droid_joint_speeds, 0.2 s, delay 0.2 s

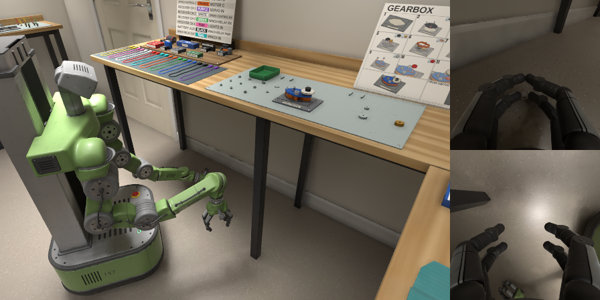R joints -1 -17 76 53 122 146 -58, 492 -189 238, 0 0 -100, -100 0 0, 66, tips 18 -41 147, 18 41 147, -18 41 147, -18 -41 147. L joints 24 8 17 37 98 -39 -5, 651 295 43, 89 -22 -41, -24 -97 0, 0, tips 18 7 145, 18 -7 144, -18 -13 146, -18 13 146. Torso joints 39. Base. Camera 263 -1062 1246, 25 79 -55, 95 -31 -2

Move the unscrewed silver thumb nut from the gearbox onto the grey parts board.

[0.00, 0.00, 0.00, 0.00, 0.00, 0.00, 0.00, 0.47, 0.000, 0.000, 0.000, 0.000, 0.000, 0.000, 0.000, 0.000, 0.000, 0.000, 0.000, 0.000, 0.00, -0.02, 0.02, 0.02, -0.02, 0.00, 0.03, 1.00, 0.000, 0.000, 0.000, 0.000, 0.000, 0.000, 0.000, 0.000, 0.000, 0.000, 0.000, 0.000, 0.000, 0.000, 0.000, 0.00]
